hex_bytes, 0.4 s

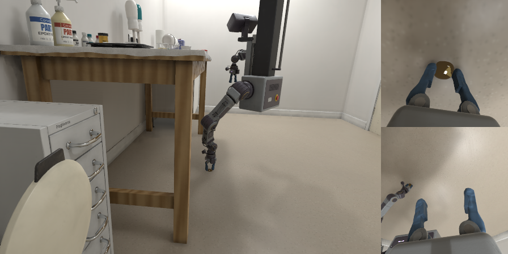R 365 153 1972, 0 100 0, 65 0 76, 72. L 164 750 1528, -2 100 7, 95 0 32, 32. Base. Camera 765, 1 28 96, 100 -3 0

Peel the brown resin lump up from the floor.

8008008008008008000008008017E38008008009F9800800800
